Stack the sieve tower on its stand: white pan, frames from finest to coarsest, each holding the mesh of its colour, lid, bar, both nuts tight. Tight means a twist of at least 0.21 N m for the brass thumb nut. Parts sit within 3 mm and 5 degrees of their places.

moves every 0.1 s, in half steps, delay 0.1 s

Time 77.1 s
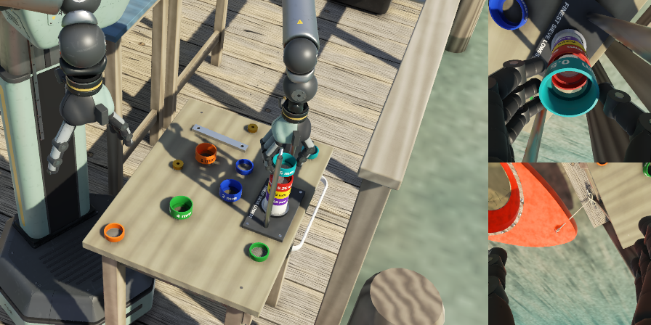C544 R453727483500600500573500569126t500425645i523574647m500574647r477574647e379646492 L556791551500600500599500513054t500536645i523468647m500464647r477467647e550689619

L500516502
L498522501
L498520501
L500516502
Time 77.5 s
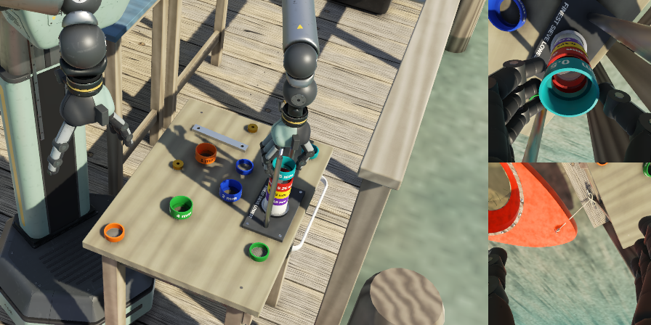C544 R453727483500600500573500569126t500425645i523574647m500574647r477574647e379646492 L556794551500600500599500513054t500536645i523468647m500464647r477467647e550691618

L500514502
L498510501
hold
L497500503
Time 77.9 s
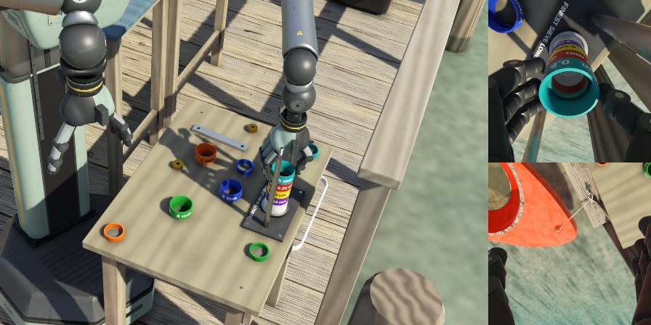C544 R453727483500600500573500569126t500425645i523574647m500574647r477574647e379646492 L556798550500600500599500513054t500536645i523468647m500465647r477467647e550693617

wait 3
L500498502t500499500m500502500
Lt500501500m500501500
Li500499500m500499500r500499500
Lt500501500
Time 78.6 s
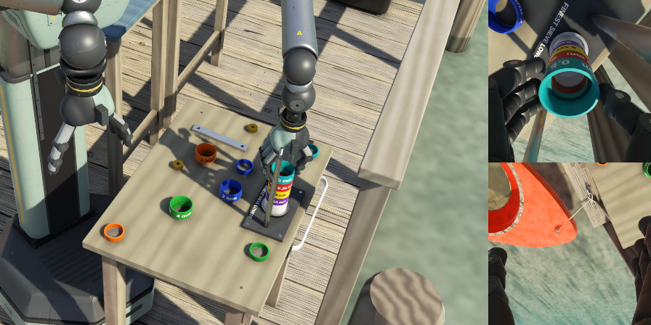C544 R453727483500600500573500569126t500425645i523574647m500574647r477574647e379646492 L556798551500600500599500513055t500537645i523468647m500464647r477467647e550693617

Lt500501500i500498500m500498500r500498500
Lt500502500i500498500m500498500r500498500
Lt500505500i500494500m500495500r500494500
L498494501t500508500i500490500m500492500r500490500
L498474501t500506500m500494500r500492500
L495454503m500497500
L481448510
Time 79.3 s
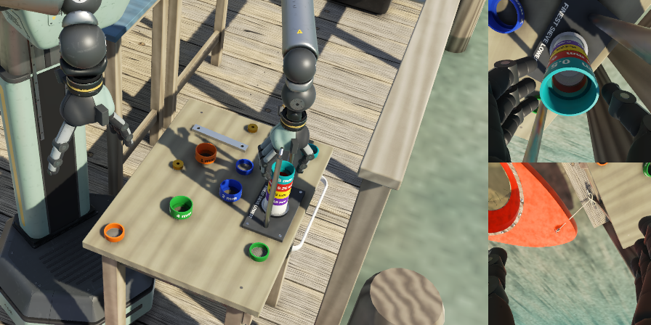C544 R453727483500600500573500569126t500425645i523574647m500574647r477574647e379646492 L556795551500600500599500513069t500544645i523459647m500457647r477458647e550692618

L465454516500502500500
L449472525500504500500
L437492532500504500500
L439516541e506504526
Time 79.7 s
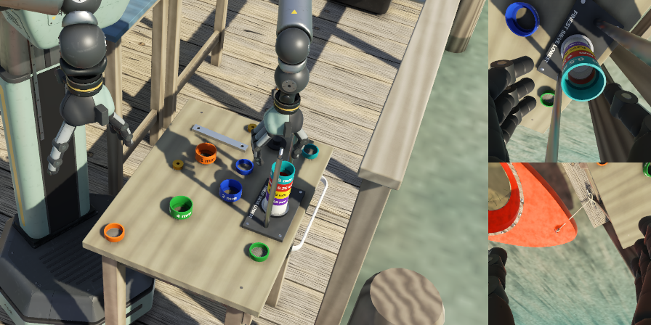C544 R453727483500600500573500569126t500425645i523574647m500574647r477574647e379646492 L549786554501600500599499512071t500545645i523457647m500456647r477457647e551687623

L453532553e507514530
L476540566e509518547
L502542579
L529542579500498502500
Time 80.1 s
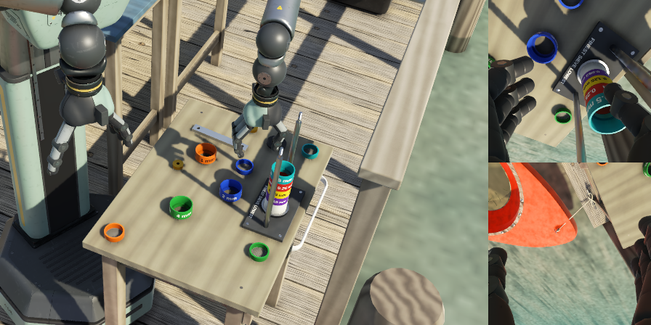C544 R453727483500600500573500569126t500425645i523574647m500574647r477574647e379646492 L540791563501600500599499511071t500545645i523457647m500456647r477457647e552690631

L548542575
L559542572
L566542567
L572538562e497510540
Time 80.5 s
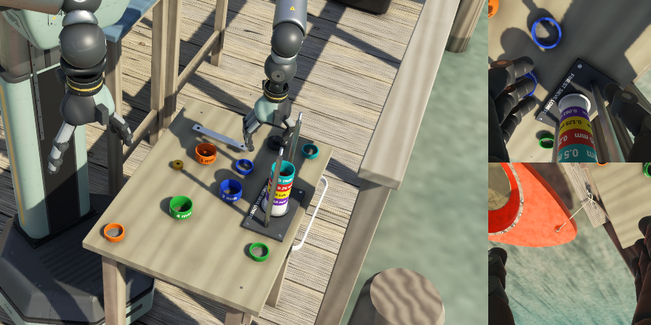C544 R453727483500600500573500569126t500425645i523574647m500574647r477574647e379646492 L549802582499600500599501512071t500545645i523457647m500456647r477457647e553695647

L572538560500498498500
L573536556500498498500e497524528
L572538560e496534528
L571534556e498526516
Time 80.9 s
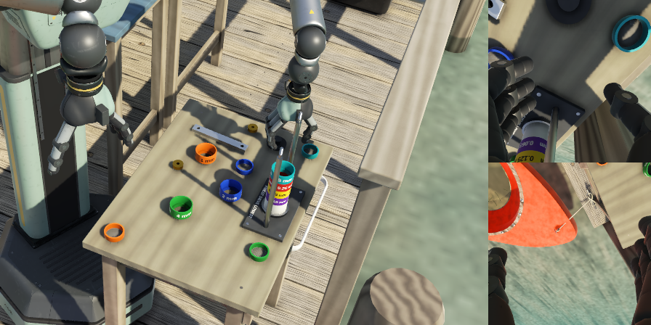C544 R453727483500600500573500569126t500425645i523574647m500574647r477574647e379646492 L566811595500600500599500512071t500545645i523457647m500456647r477457647e553699656

L570534553500498498500e499516504
L554526540
L540518530
L519508515
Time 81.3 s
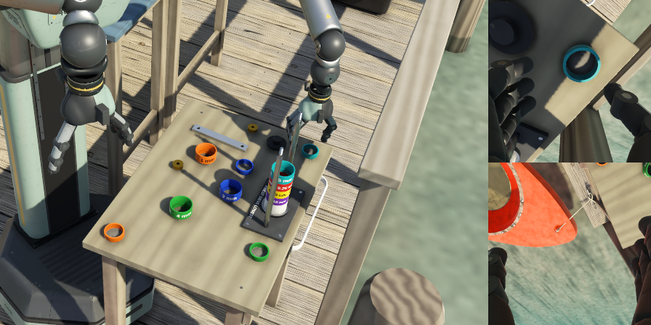C544 R453727483500600500573500569126t500425645i523574647m500574647r477574647e379646492 L581819605500600500599500513071t500545645i523457647m500456647r477457647e552703659

hold
hold
hold
hold
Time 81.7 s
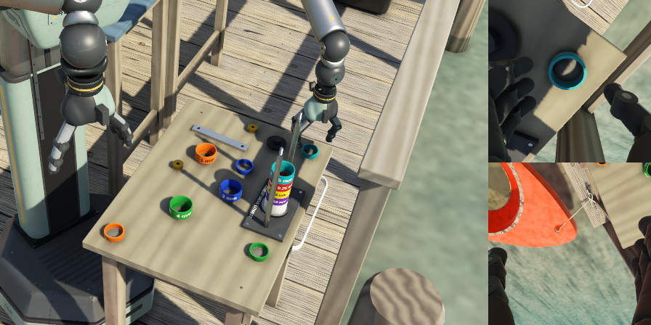C544 R453727483500600500573500569126t500425645i523574647m500574647r477574647e379646492 L584820607500600500599500513071t500545645i523457647m500456647r477457647e552703659

hold
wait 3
L496518499t500497500i500503500m500503500r500503500
L495538497t500493500i500507500m500506500r500507500
L496540499t500490500i500510500m500509500r500510500
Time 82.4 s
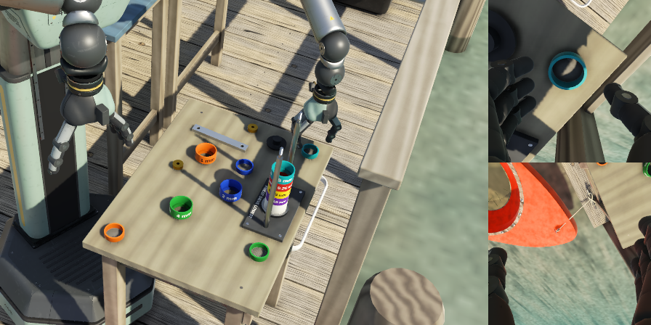C544 R453727483500600500573500569126t500425645i523574647m500574647r477574647e379646492 L584822607500600500599500513070t500544645i523457647m500457647r477457647e552704658

L498530501t500489500i500511500m500511500r500511500
L498520501t500498500i500501500m500501500r500501500
L496512501t500493499i500503499m500503499r500503499
L498504500t500497500i500503500m500503500r500503500
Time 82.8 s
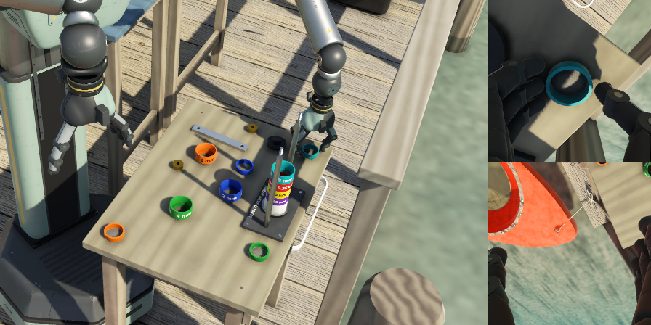C544 R453727483500600500573500569126t500425645i523574647m500574647r477574647e379646492 L584829607500600500599500513051t500535645i523467647m500466647r477467647e552708655

L498500500t500497500i500502500m500502500r500502500
Lt500493498i500504499m500505499r500504499
Lt500488497i500506499m500507499r500506499
Lt500490498
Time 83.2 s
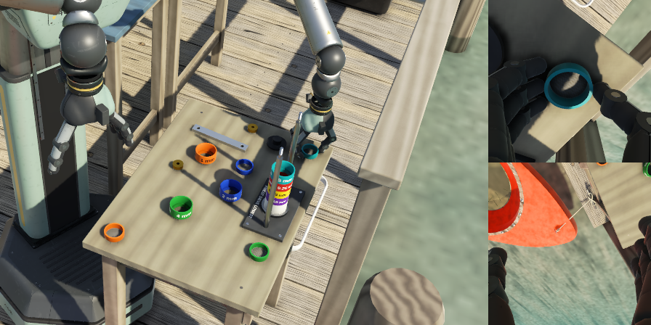C544 R453727483500600500573500569126t500425645i523574647m500574647r477574647e379646492 L583830606500600500599500513046t500532645i523469646m500468647r477469646e552709655

L496496501m500508499
L489480495t500495499m500508499
L478462487t500498500i500499500m500507499r500500501
L459450472t500499500m500506499r500499500
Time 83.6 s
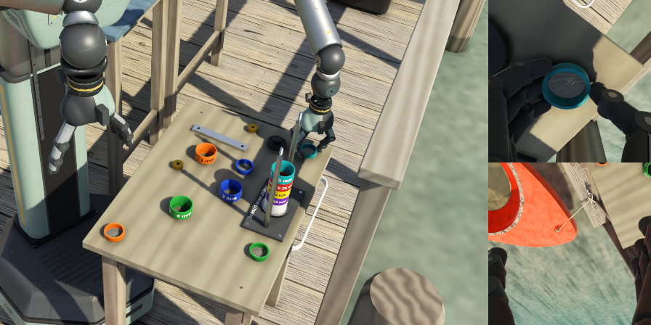C544 R453727483500600500573500569126t500425645i523574647m500574647r477574647e379646492 L583830607500600500599500513044t500528644i523474646m500466647r477474646e552708655

L438446459500502500500t500499500
L430444450t500499500i500498501m500505499r500498500e505476489
L426446450500502502500t500499500e504476484
L425446445t500499500e506480473
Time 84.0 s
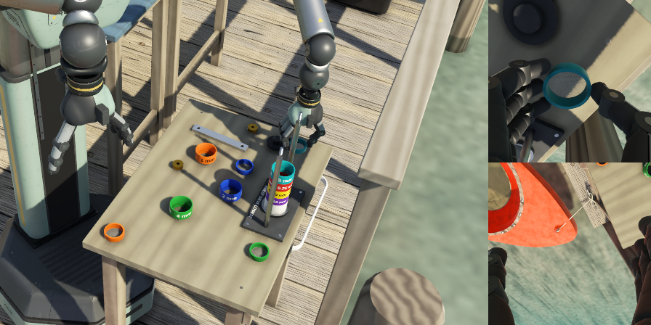C544 R453727483500600500573500569126t500425645i523574647m500574647r477574647e379646492 L571818598501600500599499513045t500530645i523473646m500467647r477473646e552703657

L429448444500502500500t500499500
L429450442t500499500m500504500
L430448438
L435450437m500503500
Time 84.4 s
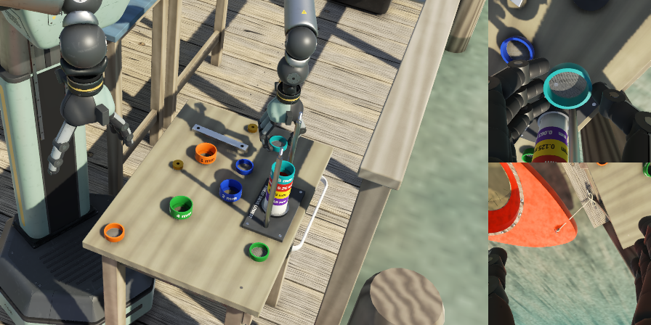C544 R453727483500600500573500569126t500425645i523574647m500574647r477574647e379646492 L555806586500600500599500511045t500531645i523472647m500467647r477472646e553699651

L438448434t500499500i500499500
L449448428e499476428
L463446421e496468423
L492454428e490458428
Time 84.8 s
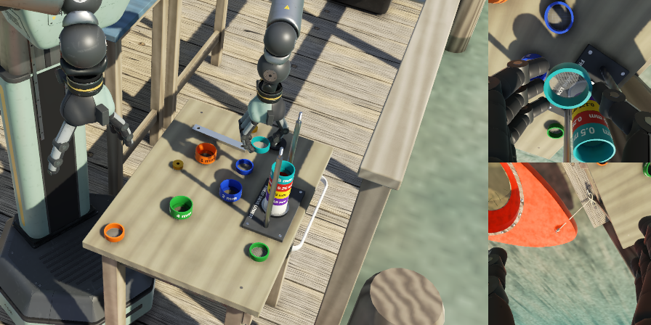C544 R453727483500600500573500569126t500425645i523574647m500574647r477574647e379646492 L542795571500600500599500511046t500531645i523471647m500467647r477472646e553694638

L518462434e488460438
L546474443e488480446
L564486454500498500500e490494455
L563494468500496500500
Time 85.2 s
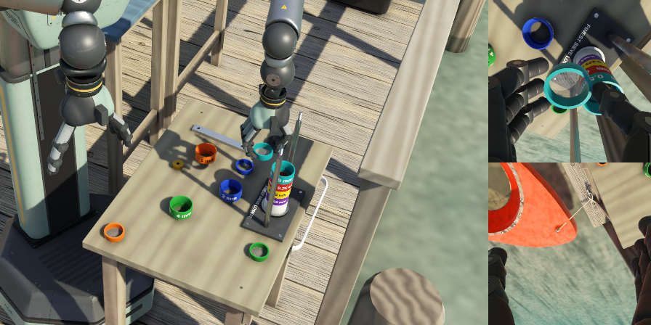C544 R453727483500600500573500569126t500425645i523574647m500574647r477574647e379646492 L545787556500600500599500511046t500531645i523471647m500468647r477472646e551687624

L551498477
L525500489498498500500
hold
hold
